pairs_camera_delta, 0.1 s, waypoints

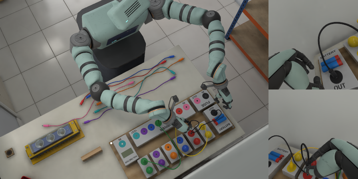R 245 154 1227, 55 1 83, 50 80 -34, 2, tips 12 28 105, 14 48 106, 6 37 56. L 416 74 1314, -5 54 84, -74 -59 34, 12, tips 14 -22 91, 15 -56 92, 5 -37 62. Base. Camera 2180, -1 -39 -92

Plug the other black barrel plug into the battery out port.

R: position x=+0 y=+0 z=+0 grip=-2 thumb thumb_x=+1 thumb_y=+8 thumb_z=-2 index index_x=+1 index_y=-7 index_z=-2 middle middle_x=+0 middle_y=+0 middle_z=-1 | L: position x=+0 y=+9 z=+4 rotation rx=+4.9 ry=+5.3 rz=+2.6 grip=-1 thumb thumb_x=+0 thumb_y=-1 thumb_z=+0 index index_x=+0 index_y=+1 index_z=+0 middle middle_x=+0 middle_y=+1 middle_z=-1 | base forward=+0 left=+0 turn_left=+0.0
